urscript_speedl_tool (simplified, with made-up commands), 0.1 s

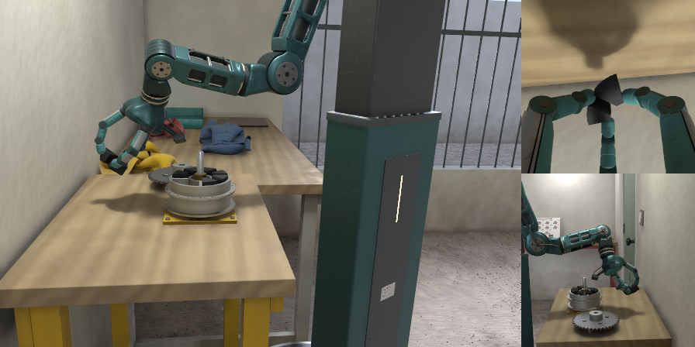R -316 235 955, -59 80 -14, -30 -38 -87, 39, tips 0 -27 152, 24 14 152, -24 14 152. Base. Camera 346, 1 27 96, 100 -3 0

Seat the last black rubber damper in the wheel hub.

speedl(in_tool([0.065, 0.053, -0.054, -0.14, 0.03, 1.46]), a=5)
rq_move(214)
set_thumb([0.000, 0.000, 0.000])
set_index([0.000, 0.000, 0.000])
set_middle([0.000, 0.000, 0.000])
set_base([0.000, 0.000, 0.00])
